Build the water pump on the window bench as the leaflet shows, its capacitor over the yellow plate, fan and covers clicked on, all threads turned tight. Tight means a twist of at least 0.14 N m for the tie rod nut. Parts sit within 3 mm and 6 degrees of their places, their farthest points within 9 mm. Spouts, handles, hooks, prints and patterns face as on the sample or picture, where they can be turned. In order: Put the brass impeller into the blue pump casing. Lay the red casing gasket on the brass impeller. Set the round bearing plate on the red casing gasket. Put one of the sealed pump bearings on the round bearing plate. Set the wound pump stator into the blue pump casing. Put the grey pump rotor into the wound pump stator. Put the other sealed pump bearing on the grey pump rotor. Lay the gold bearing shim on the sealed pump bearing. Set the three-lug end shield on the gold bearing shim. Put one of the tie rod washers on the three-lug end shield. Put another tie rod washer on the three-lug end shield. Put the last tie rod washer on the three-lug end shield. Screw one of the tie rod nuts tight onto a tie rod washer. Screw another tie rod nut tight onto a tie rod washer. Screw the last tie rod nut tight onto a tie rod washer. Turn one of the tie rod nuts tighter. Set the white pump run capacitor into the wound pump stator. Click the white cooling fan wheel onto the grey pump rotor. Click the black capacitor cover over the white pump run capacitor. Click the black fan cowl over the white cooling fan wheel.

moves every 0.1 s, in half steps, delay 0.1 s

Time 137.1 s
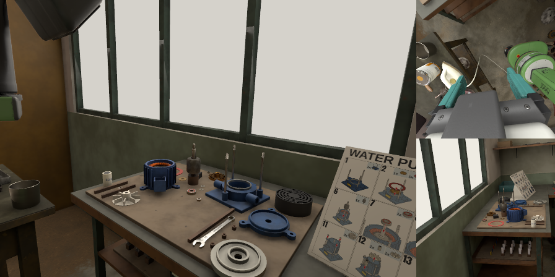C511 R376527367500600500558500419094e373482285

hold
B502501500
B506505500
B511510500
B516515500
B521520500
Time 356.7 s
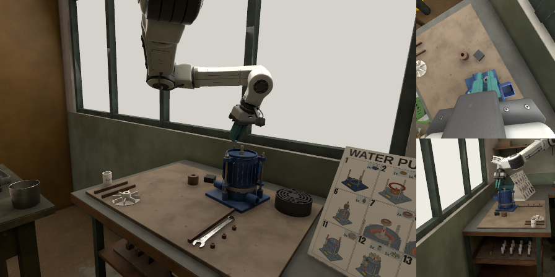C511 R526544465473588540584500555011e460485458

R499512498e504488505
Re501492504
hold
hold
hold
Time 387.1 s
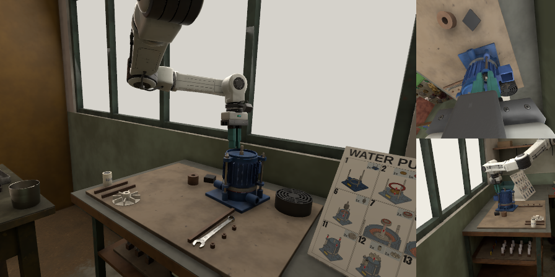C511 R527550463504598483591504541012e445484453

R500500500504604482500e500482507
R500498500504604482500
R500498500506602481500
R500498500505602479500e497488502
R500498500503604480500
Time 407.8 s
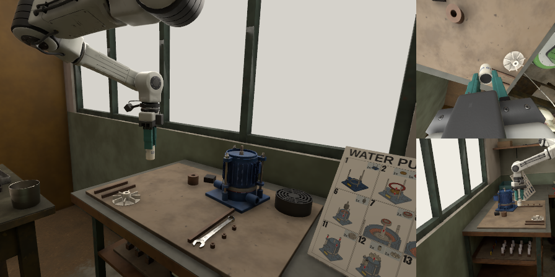C511 R454550461500600500494500400029e396463412

R609462500500482500500
R610464498500480500500
R610464498500480500500
R610466498499480498500e566504583
R609470500499480498500e572502581
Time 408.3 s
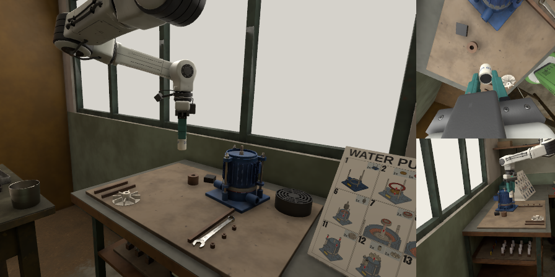C511 R484540461500600500512500401029e411464433

R609472500500480500500
R612474500500480500500
R613476499500480500500
R613480499500480500500
R613486499502478499500e606506556
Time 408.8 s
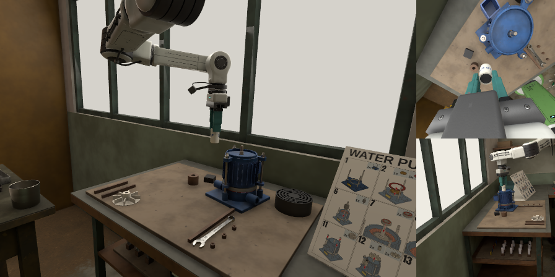C511 R514533460500600500530500405029e435466453

R614494500502476499500e608502550
R610506501502474499500
R602526500499472498500
R579546499499474498500
R542562499502484499500
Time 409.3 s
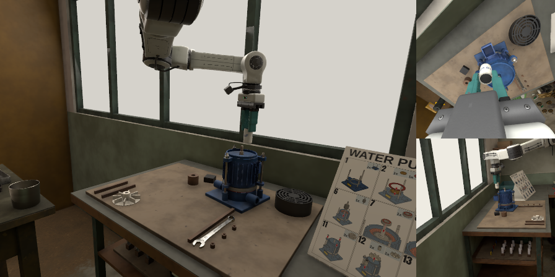C511 R543535460500600499552499415029e462471462

R512564499502492499500
R500544500e501522494
R500522500e502506499
R500508500
hold
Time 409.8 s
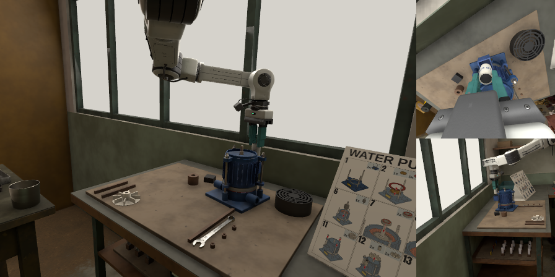C511 R546547460500600500557500418029e465477461

hold
hold
hold
R497510500
R497520500
R500524500
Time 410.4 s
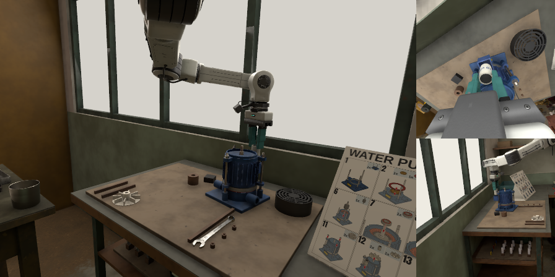C511 R546550460500600500557500418029e464478461

R500522500
R500520500
R500520500
R500522500
R500522500
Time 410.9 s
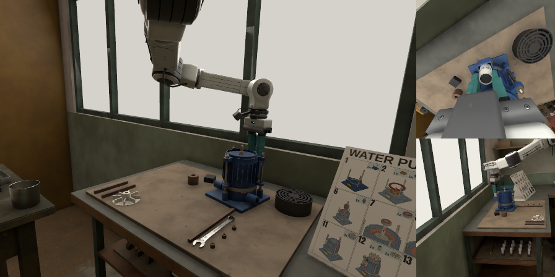C511 R546556460500600500557500418029e465482460

R499520498
R499518498
R500514500
R500510500
R500504500
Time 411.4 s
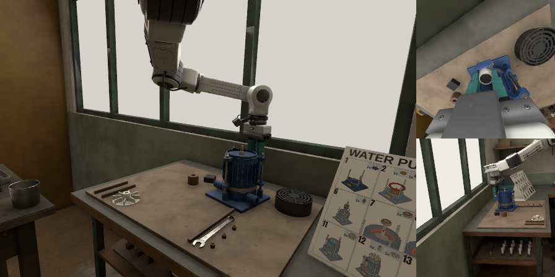C511 R546560460500600500557500418029e465484459

hold
hold
R500500500500500500511
hold
hold
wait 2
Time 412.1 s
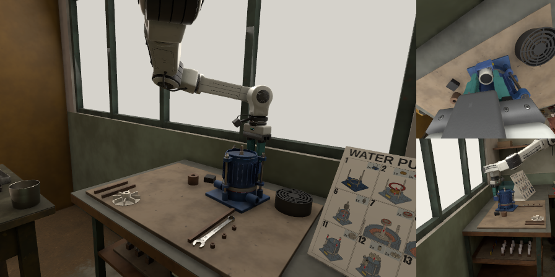C511 R546560460500600500557500418040e465484459

hold
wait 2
R500480500e499484506
R496458498e494470509
R481434494
R463420490
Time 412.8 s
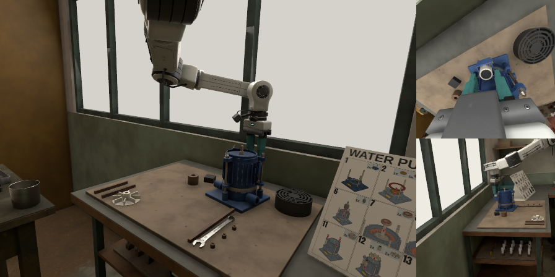C511 R545552460500600500557500418040e463479460

R437428485
R417446479
R403466477e405472473
R399480475e401476463
R397492474e401484453
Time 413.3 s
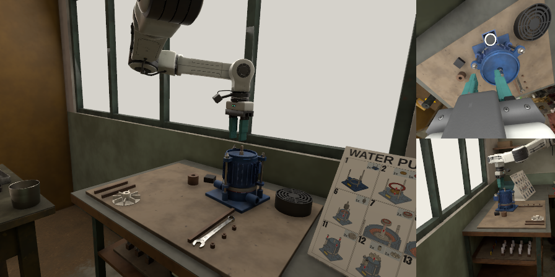C511 R523539455501600500557500418040e440471455

R397500474e401490443
R397508474e403490435
R397514474e407488427
R397518474
R399522475
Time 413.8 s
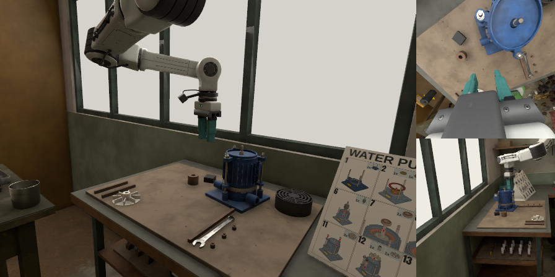C511 R495542448501600500557500418040e414468436

R401526476
R401528476
R402532475
R402536475
R403540477e458480409
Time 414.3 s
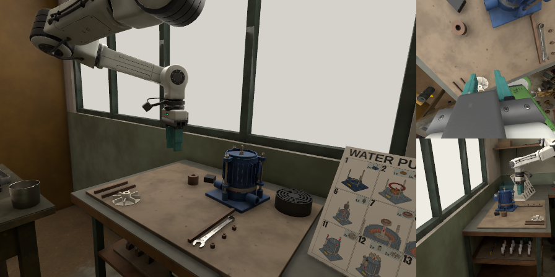C511 R468550441501600500557500418040e396465410

R406544477
R409550477
R412554478
R419562480
R427568482
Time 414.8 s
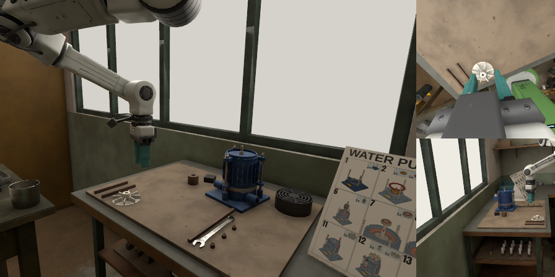C511 R444564435501600500557500418040e389464389

R445568486
R464560492
R482542496
R493522498
R500508500
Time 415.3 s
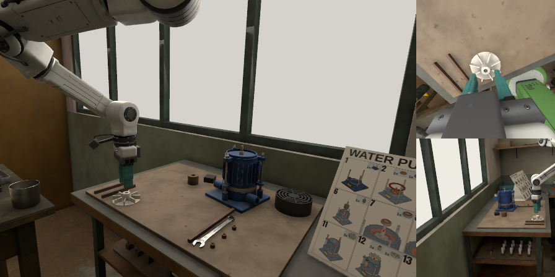C511 R435578433500600500557500418040e390470384

hold
R500500500
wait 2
R500514500
R500530500
R503536500
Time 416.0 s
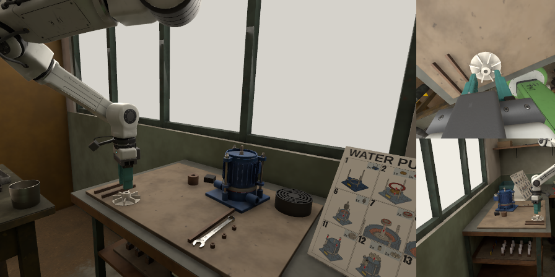C511 R435580433500600500557500418040e390473385

R500532500
R500520500
R500510500
hold
R500502500
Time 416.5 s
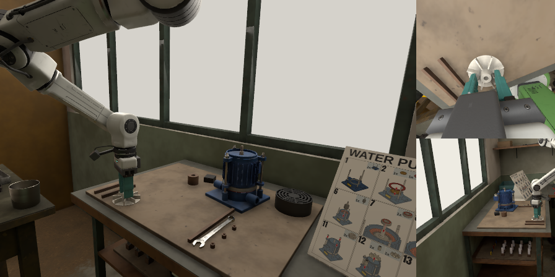C511 R435587433500600500557500418040e391476385

hold
hold
R500498500501502502460
hold
R500500500500500500500
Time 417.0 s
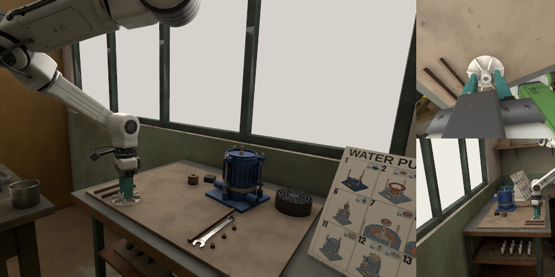C511 R435587433500600500556501417038e391476385

hold
hold
hold
R502496499
R507478500
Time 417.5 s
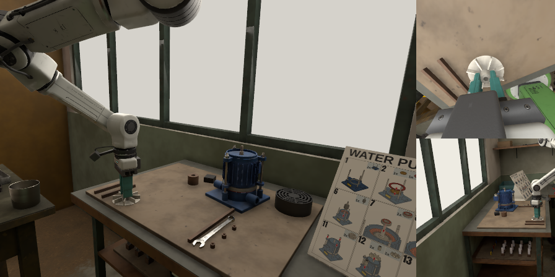C511 R435586433500600500556500417021e391476385

R514458502500502500500
R536438506500504500500
R563426508500504500500
R583424511498506501500
R588430512
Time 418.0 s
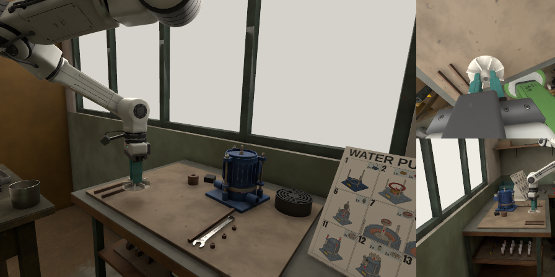C511 R448570435500600500553500415021e391470392

R594436513499504498500
R598442512499504498500
R599444514500506500500
R599446514
R601448513500504500500
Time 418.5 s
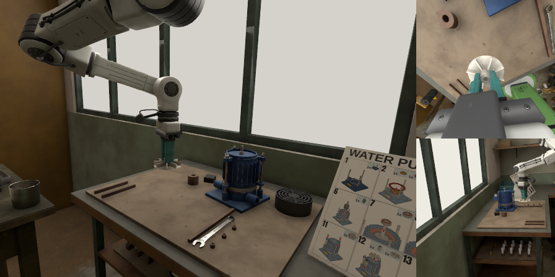C511 R474554438500600500550500413021e399472414

R602452514500504500500
R604452513500506500500
R604454513
R605458515500504497500
R605460515500506497500
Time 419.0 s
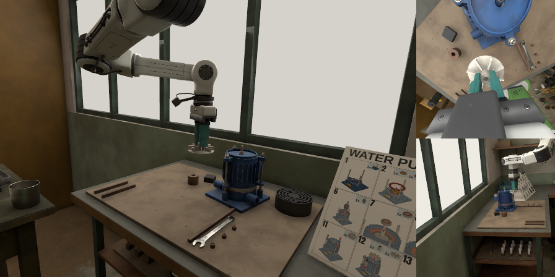C511 R502542442500600500547500411021e420475440

R607464514500506500500e604498580
R607468514500506500500e608492572
R597480513e597496555
R580492511502504499500
R549502506502504499500
